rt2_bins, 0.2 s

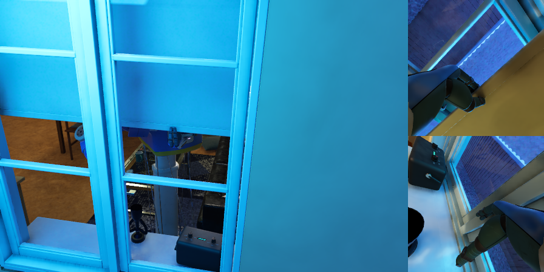R 287 -424 221, 0 0 -100, 100 0 0, 96, tips 15 -12 123, 21 106 124, 4 106 125. L 432 -189 722, 35 -26 90, -72 54 43, 6, tips 15 -32 124, 21 -53 126, 5 -53 125. Camera 1534 -682 1202, -79 46 -39, 49 87 4

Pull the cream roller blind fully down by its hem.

0 128 128 128 128 128 128 0 128 128 128 128 128 128 128 128 128 128 128 99 128 128 128 255 128 128 128 128 128 128 128 128 128
